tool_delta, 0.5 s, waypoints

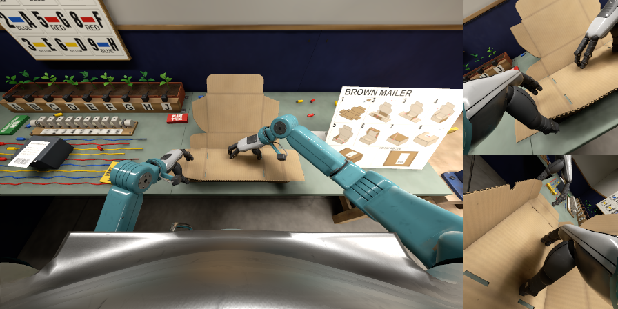R 56 551 344, -2 100 7, -100 -2 8, 96, tips 15 -12 122, 21 105 124, 4 107 125. L -163 514 266, 29 96 4, 1 3 -100, 80, tips 15 0 125, 21 -94 126, 4 -94 126. Base. Head 0 57. Camera 566, 0 84 54, 100 0 0

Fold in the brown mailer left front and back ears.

R504498513502502499491t499505501i500501499m502496502 L524448513494508465505t500503500i500498500m500498500 B500500500
